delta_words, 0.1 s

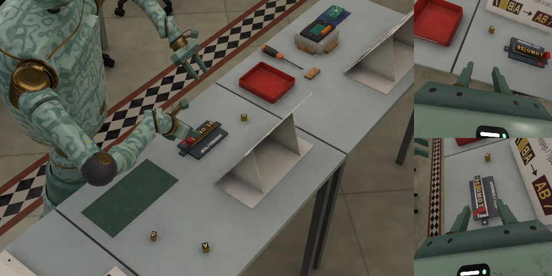R -74 1360 1351, 46 71 54, 76 0 -64, 59. L -37 1366 1649, 58 70 -41, -58 0 -82, 43. Base. Camera 1474, -1 72 69, 100 1 0

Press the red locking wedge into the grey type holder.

R left 33 up 30 near 13 tipaway 0 open 3 L left 1 B500500500
